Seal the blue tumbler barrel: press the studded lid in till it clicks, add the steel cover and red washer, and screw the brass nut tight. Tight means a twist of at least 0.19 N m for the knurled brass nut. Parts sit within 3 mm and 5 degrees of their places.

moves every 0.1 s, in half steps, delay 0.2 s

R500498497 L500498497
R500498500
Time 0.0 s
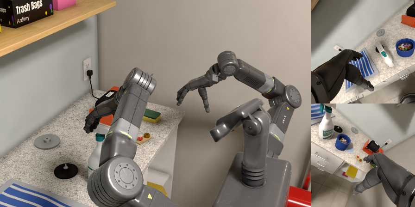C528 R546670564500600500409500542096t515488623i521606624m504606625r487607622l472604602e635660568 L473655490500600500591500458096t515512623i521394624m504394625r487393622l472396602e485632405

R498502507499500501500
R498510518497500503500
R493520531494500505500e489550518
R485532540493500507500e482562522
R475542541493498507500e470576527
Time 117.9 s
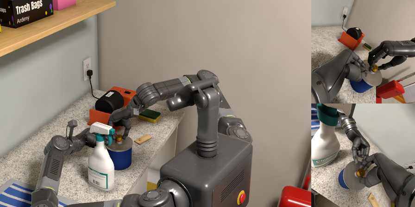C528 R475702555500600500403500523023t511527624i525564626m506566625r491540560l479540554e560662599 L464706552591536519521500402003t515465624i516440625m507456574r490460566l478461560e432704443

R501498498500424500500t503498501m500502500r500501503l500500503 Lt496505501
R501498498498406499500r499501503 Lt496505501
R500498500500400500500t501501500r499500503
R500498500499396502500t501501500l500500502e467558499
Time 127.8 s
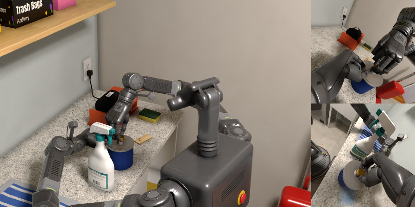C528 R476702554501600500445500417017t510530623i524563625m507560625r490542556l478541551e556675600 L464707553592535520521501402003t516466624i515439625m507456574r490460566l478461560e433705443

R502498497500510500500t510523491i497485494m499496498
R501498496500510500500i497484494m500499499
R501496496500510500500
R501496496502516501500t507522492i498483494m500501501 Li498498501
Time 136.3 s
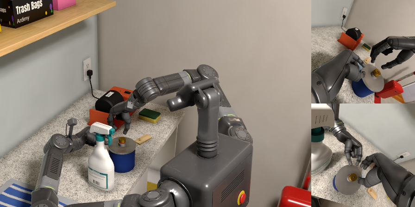C528 R475695555500600499410500543033t515523625i524571626m507571625r490540566l478539559e558655596 L464704552592536519520499402003t503465623i516440625m507456574r490460566l478461560e432704443

L486492474t512500502
L492496483t513500502
hold
Lt505500500
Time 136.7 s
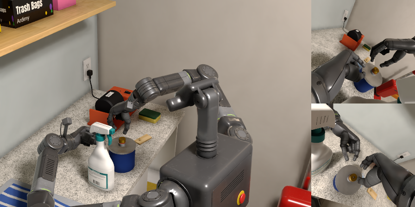C528 R475695555500600500410500543033t515523625i524571626m507571625r490540566l478539559e558655596 L460701547591536519521500402005t508467624i516440625m507456574r490460566l478461560e431702438

hold
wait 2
R507504490 L509500501
R512508482 L519502503
R517514475 L531504504
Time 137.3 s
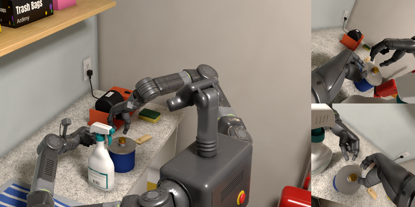C528 R475695555500600500410500543033t515523625i524571626m507571625r490540566l478539559e558655596 L460701546591536519520500402004t515467624i516440625m507456574r490460566l478461560e431702438

R517518478 L536506504e499498502
R513524484 L530514506
R506526494 L519518503
R501518498 L509520501
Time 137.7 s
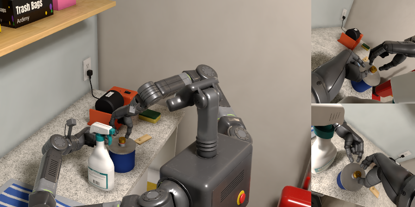C528 R478697551499600500410500543033t515523625i524571626m507571625r490540566l478539559e558655596 L465702547591536519520500402004t515467624i516440625m507456574r490460566l478461560e431702438

R500510500e500500500 L504516501
R501504498 L503510499
L501506498
L501504498
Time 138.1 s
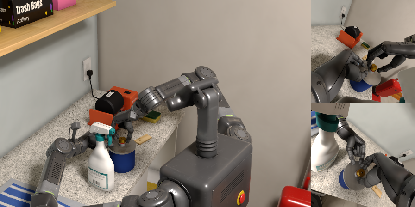C528 R478702551500600500410500543033t515523625i524571626m507571625r490540566l478539559e557657597 L467706548591536519520500402004t515467624i516440625m507456574r490460566l478461560e432704438

hold
hold
L503504499
L503510499t498500500
L503516499
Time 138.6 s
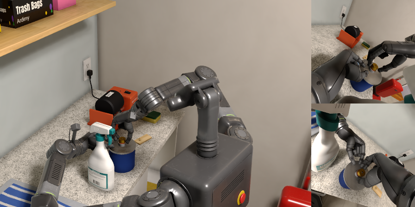C528 R478702550500600500410500543033t515523625i524571626m507571625r490540566l478539559e557657597 L467707548591536519520500402004t516467624i516440625m507456574r490460566l478461560e432705438

L503518499t497500500
Lt496500500
Lt495500501i498499501
hold
